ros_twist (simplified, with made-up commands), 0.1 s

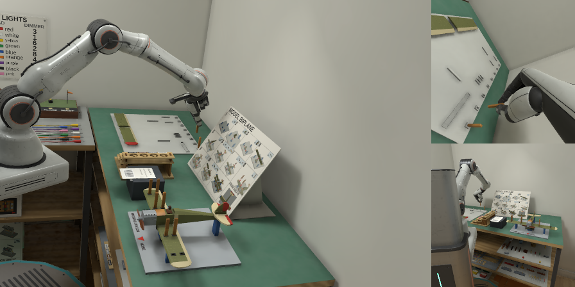R 841 -93 121, 41 -14 -90, 50 86 10, 0, tips 21 55 176, 23 75 178, 9 63 89, -14 60 80, -31 60 73. Base. Camera -599 -1291 793, 74 56 -38, 64 -75 16

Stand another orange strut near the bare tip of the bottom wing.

twist: {linear: {x: -0.084, y: -0.068, z: 0.199}, angular: {x: 0.10, y: 0.26, z: -0.26}}
gripper: {position: 0.000}
thumb: {thumb_x: 0.000, thumb_y: 0.000, thumb_z: 0.000}
index: {index_x: 0.000, index_y: 0.000, index_z: 0.000}
middle: {middle_x: 0.000, middle_y: 0.000, middle_z: 0.000}
ring: {ring_x: 0.000, ring_y: 0.000, ring_z: 0.000}
little: {little_x: 0.000, little_y: 0.000, little_z: 0.000}
cmd_vel: {linear: {x: 0.000, y: 0.000}, angular: {z: 0.00}}
